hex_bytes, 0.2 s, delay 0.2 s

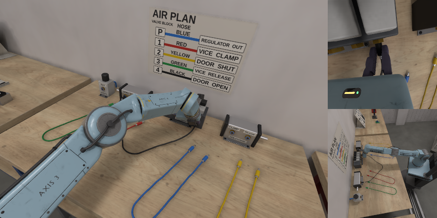R 201 509 587, 45 82 34, 87 -32 -39, 13. Base. Camera 571, 5 60 79, 100 -8 0

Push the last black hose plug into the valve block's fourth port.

8008118058007F680EA01800800800
